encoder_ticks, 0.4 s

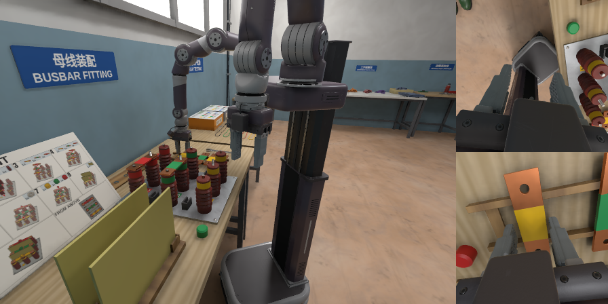R joints 27 76 23 77 5 3 91, 381 -347 890, 0 0 -100, -85 53 0, 47. L joints 33 15 37 123 -2 5 3, 271 326 1137, 1 1 -100, 56 -83 0, 56. Torso joints 979. Base. Camera 450 766 1351, -26 -88 -39, -96 28 1
2350,2912,2312,2929,2102,2086,3079,47,2424,2216,2470,3444,2025,2101,2078,56,979,0,0,2048

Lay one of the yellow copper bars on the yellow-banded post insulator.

2350,2954,2307,2892,2106,2084,3075,47,2424,2216,2470,3444,2025,2100,2079,56,979,0,0,2048
